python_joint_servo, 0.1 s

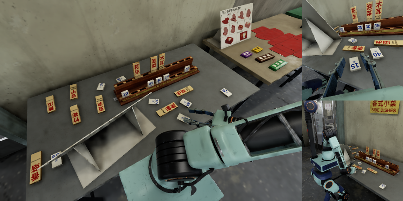R joints 115 49 19 124 38 61 -162, 193 -251 864, 78 44 -44, 49 -87 1, 59. Torso joints 332. Base. Camera -15 99 1460, 53 -29 -80, -48 -88 0
arm.servo_j([2.015, 0.854, 0.326, 2.156, 0.662, 1.059, -2.831])
arm.gripper.move(0.059)
torso.move(0.332)
base.move(0.000, 0.000, 0.000)

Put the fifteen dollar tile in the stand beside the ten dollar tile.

arm.servo_j([2.019, 0.872, 0.334, 2.150, 0.653, 1.052, -2.826])
torso.move(0.331)
